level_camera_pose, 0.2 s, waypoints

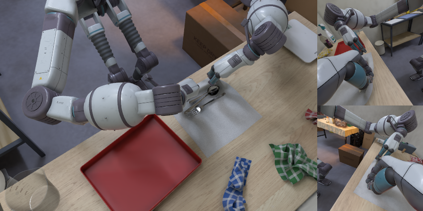R 74 879 539, -15 97 21, 81 0 58, 0, tips 19 52 152, 31 64 154, 6 64 154. L 223 881 641, -15 97 21, 81 -1 59, 0, tips 22 -55 149, 29 -67 153, 6 -67 153. Base. Camera 1790, 0 87 50, 100 0 0
R518720385485597521581500558000t500500500i500500500m500500500 L556720410485597521581499559000t500500500i500500500m500500500 B500500500

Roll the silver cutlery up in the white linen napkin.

R518720385487597519582500557000t501494501i500507500m500506500 Lt503479490i500517492m500506497
